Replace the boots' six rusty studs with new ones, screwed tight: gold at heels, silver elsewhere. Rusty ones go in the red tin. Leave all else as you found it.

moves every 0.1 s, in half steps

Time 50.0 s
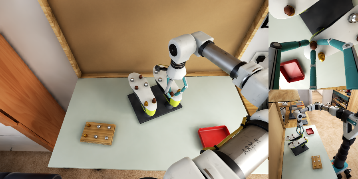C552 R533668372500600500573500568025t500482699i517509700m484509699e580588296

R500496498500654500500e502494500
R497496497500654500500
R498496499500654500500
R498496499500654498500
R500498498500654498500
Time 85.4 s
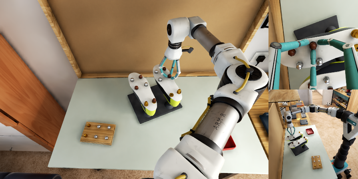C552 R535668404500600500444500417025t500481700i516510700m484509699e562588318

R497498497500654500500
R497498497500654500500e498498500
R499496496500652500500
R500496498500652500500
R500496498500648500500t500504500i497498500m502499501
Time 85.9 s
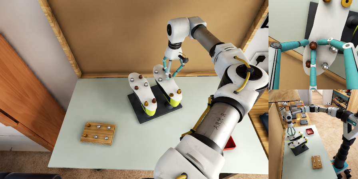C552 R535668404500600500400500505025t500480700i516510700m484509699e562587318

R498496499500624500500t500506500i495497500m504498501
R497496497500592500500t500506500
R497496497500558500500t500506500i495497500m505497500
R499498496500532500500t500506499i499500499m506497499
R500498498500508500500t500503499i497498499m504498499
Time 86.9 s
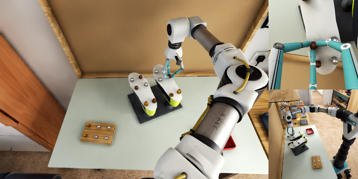C552 R535668404500600500404500527013t500488699i511507699m488506700e562588318

R497496497500354500500e495498505
R497496497500352500500
R499496496502350500500
R499496496502350500500
R499496496502350500500
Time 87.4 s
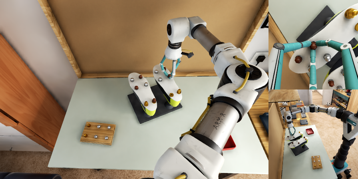C552 R535668404500600500425500434013t500488699i511507699m488506700e562588318

R499496496500350500500
R499496496500350500500t500510497i490492496m514495495
R499496496500352500500t500511496i488491495m515495494
R499496496500352500500t500512496i487491495m516494494
R499496496502352500500e497498505
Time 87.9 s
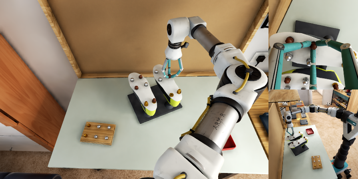C552 R535668404499600500515500401013t500488699i511506699m488506699e562588318

R499496496502350500500
R499494496502350500500
R499494496500350500500
R501496496500350500500
R501496496500350500500
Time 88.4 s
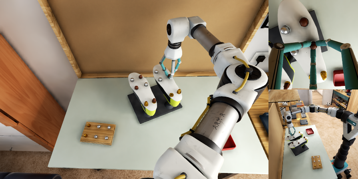C552 R534668404500600500592500460013t500488699i511506699m489506699e562588318

R501496496502350500500
R501496496502352500500
R501494496502352500500
R500494498500352500500e495498503
R500494498500350498500
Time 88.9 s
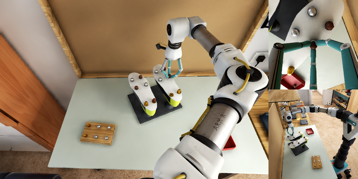C552 R535668404500600500583500556013t500488699i512506699m489507699e563588318

R500494498500350498500
R500496498500358500500
R500496498500396500500
R500496498500438500500
hold
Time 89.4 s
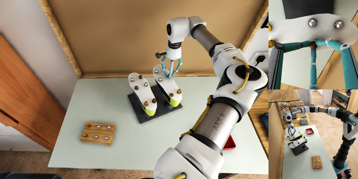C552 R535668404500600500515500599013t500488699i512506700m490507699e562588318

Ri485493494m513492495
hold
hold
R500496498500504500500t500509497i488494496m510494496
R500496498500510500500t500503499i496498499m504498499
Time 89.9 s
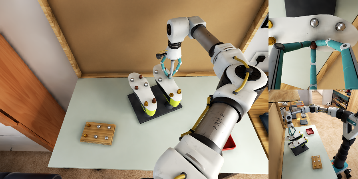C552 R535668404500600500512500599013t500488699i512506700m489507699e562588318

R499496496500524500500t500499500i501500500m499500500
R499496496502542500500t500499500i501501500m499501500
R499496496502576500500t500498500i501501500m498501500
R497496497500608500500t500498500i501502500m498501500
R497496497500634500500t500495500i503503500m496502500
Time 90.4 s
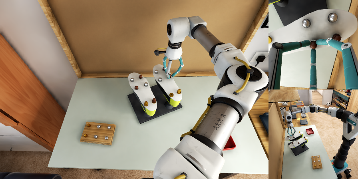C552 R535667404500600500552500585019t500484700i515508700m487508700e562588318

R498496499500646500500i503503499e494498508
R498498499500650500500m497501500
R497496497500652500500i500501500
R497496497500652500500i499500500
R499496496500652500500
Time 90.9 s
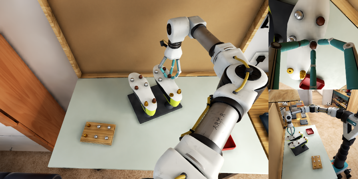C552 R535667404500600500600500501026t500481700i517510699m483509700e562588318

R499496496500652500500
R499496496500652500500
R499496496500652500500e497498505
R498498499500652498500
R498496499500652498500
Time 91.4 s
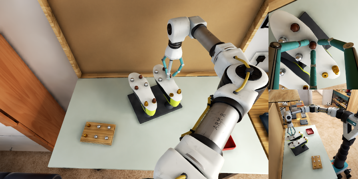C552 R535667404500600500553500415026t500481700i517510699m483509700e562588318

R497496497500652500500
R497496497500652500500
R499498496500652500500
R499498496500652500500
R498498499500654498500
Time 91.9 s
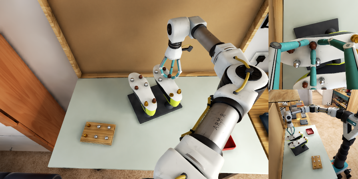C552 R535668404499600500455500411026t500481700i517510699m483509700e562588318

R499496496500654498500e495498505
R497496497500652500500
R497496497500652500500
R497496497500652500500
R500498498500652500500
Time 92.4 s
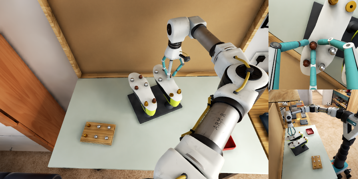C552 R535667404500600500400500492026t500481700i517510699m483509700e562588318

R500498498500648500500t500503500i498499500m503499500
R500496498500622500500t500505500i496498500m505497500
R499496496500592500500t500505500i496498500
R497496497500558500500t500505500i496498500m505497500
R497498497500532500500t500505500i496497500m505497500
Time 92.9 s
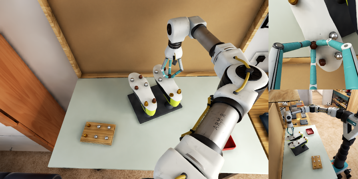C552 R535667404500600500419500558016t500486700i513508700m488507700e562588318

R497496497500508500500t500505500i496497500m501499500
R499498496500486500500t500504498i496498498m505497497
R499498496500444500500t500507497i491495496m511493495e497496503
R497498497500404500500t500508497i490495496
R497496497500374500500
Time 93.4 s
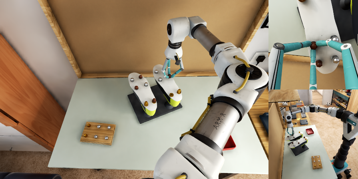C552 R535668404500600500406500534013t500488699i511508699m488506700e562587318

R497496497502360500500i492494497
R497496497502354500500m512495496
R499496496502352500500
R499496496500352500500
R499496496500352500500
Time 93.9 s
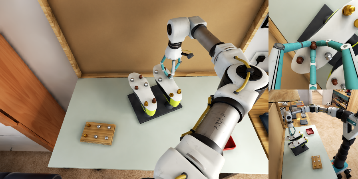C552 R535668404500600500419500441013t500488700i511508699m488506700e562588318

R497496497500352498500t500509497i491492496m515494495
R499496496500352500500t500510496i489491495m516494494
R499496496500352500500t500511496m517493494e495498505
R499496496500352500500i488492495
R499494496502350500500m516493494
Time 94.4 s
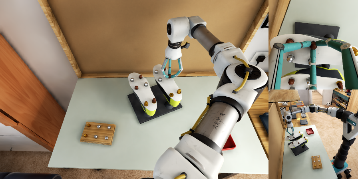C552 R535668404500600500506500400013t500488699i511507699m489506699e562588319

R499494496502350500500
R501496496500352500500
R499496496500352500500
R499496496500352500500
R501494496500352500500
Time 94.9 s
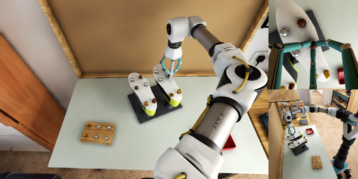C552 R534667404500600500587500451013t500488699i511507699m489506699e562588318

R501494496502352500500
R501496496502352500500e500498500
R499496496500352500500
R500494498500352500500
R500496498500350500500
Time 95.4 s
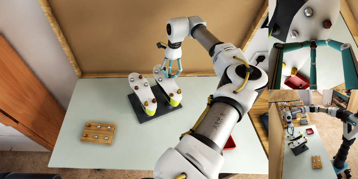C552 R535667404500600500588500547013t500487699i512506699m489506699e562588318

R500494498500350500500t500509497i489494496m512495496
R500494498500352500500t500508497i491495497m511495496
R500494498500360500500t500510497i489494496m512494496
R500496498500396500500t500511496i487493495m513493495
Rm514493495
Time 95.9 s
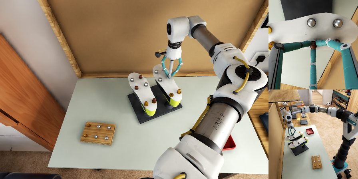C552 R535667404500600500519500598013t500487699i512506699m489506700e562588318

R499496496500474500500
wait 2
Rt500509497i489494495m512494495
Rt500506498i493496497m507496497
R499496496502504500500t500502499i498499499m502499499
R498496499502510500500t500499500i500500501m499500500
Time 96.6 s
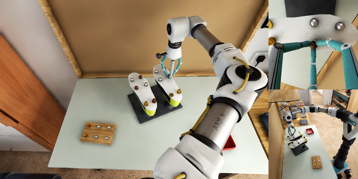C552 R535667404500600500512500599014t500487699i513507699m489507700e562588318

R498496499500522500500t500499500i501500500m499500500
R498496499500540500500t500498500i501501500m499501500
R497496497500572500500t500498500i502501500m498501500
R497496497500604500500t500496500i503502500m497502500e498496500
R499496496500628500500i502501500
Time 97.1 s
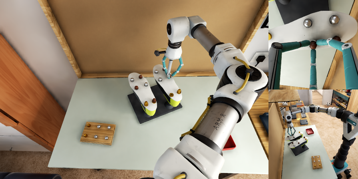C552 R535667404500600500544500590020t500483699i515508700m486508700e562588318

R499496496500638500500i501501500m497502500
R498496499500644500500m498501500
R497498497500644500500
R499498496500646500500
R499498496500644500500
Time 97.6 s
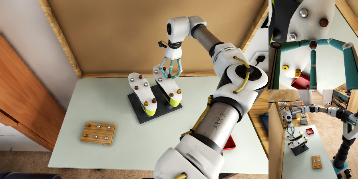C552 R535667404500600500599500516025t500481699i516509700m484510700e562588318

R499496496500646500500
R497496497500644500500
R497496497500646500500e497498505
R497498497500644500500
R500498498500646498500
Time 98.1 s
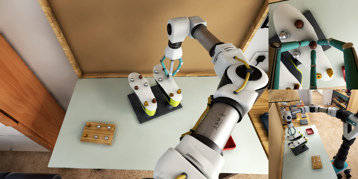C552 R535667404500600500569500427025t500481699i516509700m484510700e562588318

R500496498500644498500
R498496499500646500500
R497496497500644500500
R499498496500646500500
R499498496500644500500
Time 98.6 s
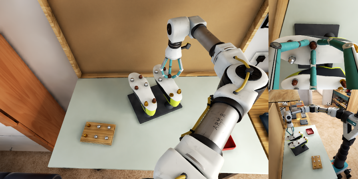C552 R535667404500600500478500402025t500481699i516509700m484510700e562588318

R499498496500646500500e498498500
R497496497500640500500t500502500i497499500m503498500
R497496497500618500500t500504500i495498500m505497500
R498496499500588500500t500504500
R498498499500556500500t500504500i496497500m505497500
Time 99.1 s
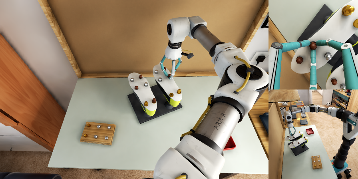C552 R535667404500600500412500453017t500485699i512507700m487508700e562587318

R500496498500532500500t500504500i496497500m500499499
R499496496500510500500t500505500i499500499
R499496496500486500500t500503499i495498498m506496498
R497498497500444500500t500506497i490494496m513493496
R497498497500404498500t500506497i489493496m514493496
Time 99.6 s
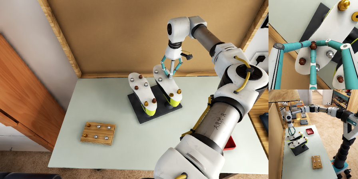C552 R535667404499600500410499457014t500487699i511507700m488506700e562588318

R499496496500376498500m512495496
R499496496500362500500i490494496
R499496496500356500500
R499496496500354500500m512496496
R499496496502354500500
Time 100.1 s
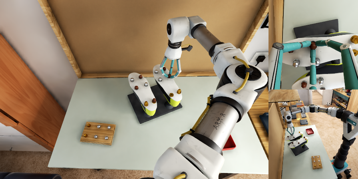C552 R535667404500600500476499403013t500487699i511506699m488506700e562588318

R499496496502354500500e500498500
R499496496500354500500
R499496496500354500500t500508498i490494496m513496496
R499496496500354500500t500509497i489493495m515496495
R499496496500354500500t500510497i487492495m516495495
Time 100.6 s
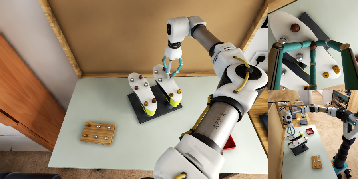C552 R535667404500600500568500426013t500487699i511506699m488506700e562588318

R499496496500354500500
R499496496500354500500t500511496i486493494
R499496496500354500500
R499496496500352500500
R499496496500352500500e498498500
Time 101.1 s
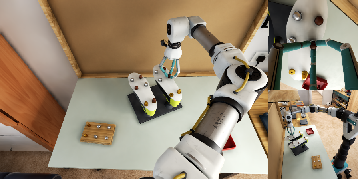C552 R535667404500600500599500516013t500487699i512506699m490507700e562588318

R500494498500360500500
R500492498500398500500
R500490498500440500500
Ri484494495m513492495
hold
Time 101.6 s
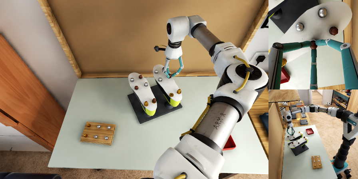C552 R535667404500600500569500572013t500488698i512506699m490508700e562587318

R497494497
Rt500509497i483493494m514491494
hold
hold
R499488496t500508497i484494494m513492494
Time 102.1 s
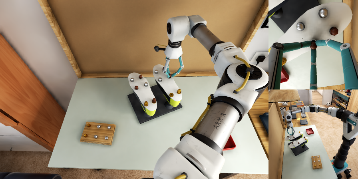C552 R535666404500600500569500573013t500488698i512506700m490507700e562587318

R500478494500504500500t500507498i486495495m512493495
R510466481500512500500t500506498i486496495m511493495
R522456464500526500500i487496496m511494496
R541454436500544500500i488496496
R558458411500564500500t500505499m511495496
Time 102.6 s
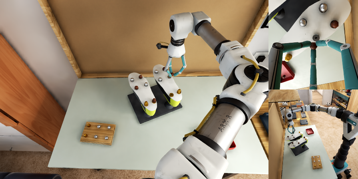C552 R538661400500600500576500565013t500488698i511507700m489507700e566585314

R570472393500576500500
R576488386500584500500i489495496m510495496
R578508383500586500500
R578526383500588500500
R576538384500590500500i489496496
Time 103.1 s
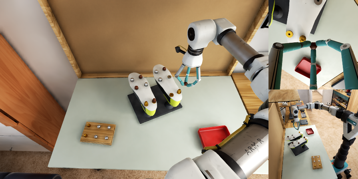C552 R553659379500600501599500516013t500487699i511507700m489507700e582585294

R576546384498590500500
R576550386498590500500
R576552386498588500500
R576552386498588500500e532500382
R576552384500588500500
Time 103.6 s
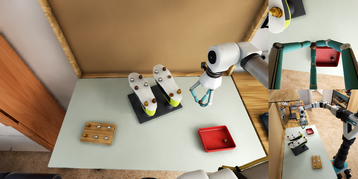C552 R568670357500600500590500457013t500487699i511507700m489507700e591586271

R576552384500588500500e522500385
R576550386500588500500e514496387
R573548389500586500500e509500397
R568546396500580500500
R555538416500566500500
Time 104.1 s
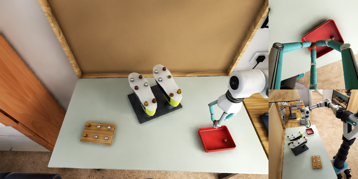C552 R583680335500600500551500414013t500487699i511507699m489507700e594585249

R540526438500548500500
R523514461500528500500
hold
R502500491
hold
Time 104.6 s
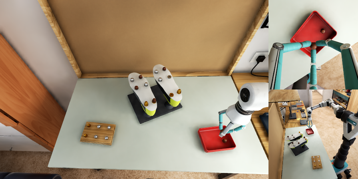C552 R589684327500600500531500405013t500487699i511507699m489507700e594584241

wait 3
R498498500
R496498501
Rt500505499m510496497
hold
hold
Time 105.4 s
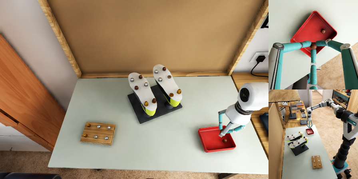C552 R588684327500600500531500405013t500487699i511507699m489507700e594584242

hold
R502512491500512500500
R508530483500526500500
R515558471500546500500
R520578466500558500500e500508502
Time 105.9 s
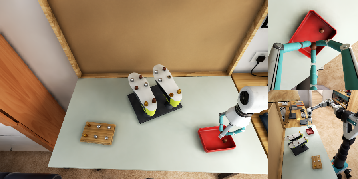C552 R589688326500600500521500402013t500487699i511507699m489507700e594584241

R517590469500550500500e501510510
R509590479500536500500e502512522
R503580489e502512531
R501562496
R500542498
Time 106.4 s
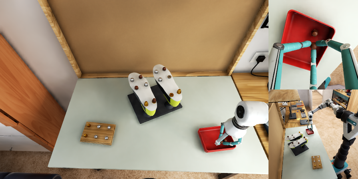C552 R592705322500600499497499400013t500487699i511507699m489507700e594586245

R500526498t500503498i492496497m508497497
Rt500501499i497499499m503499499
Rt500499500i501500500m499500500
Rt500499501i501501500m499501500
Rt500498501i501501500m498501500
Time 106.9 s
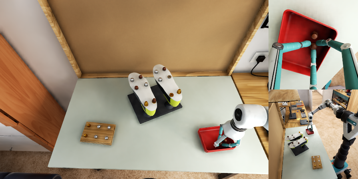C552 R592708322500600500497500400016t500486699i513507700m487508700e594586246

Rt500498500i502501500m498501500
Rt500496500i503502500m496502500
Ri503502500
Rt500497500
hold
Rm500499500
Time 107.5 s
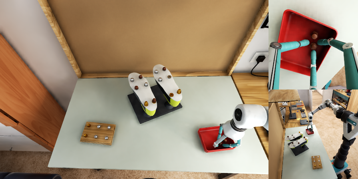C552 R592708322500600500497500400026t500481699i516510700m483510700e594586246

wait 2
R498488499
R496476499500502500500
R490458509500508500500
R481440521500516500500
R465430548500532500500
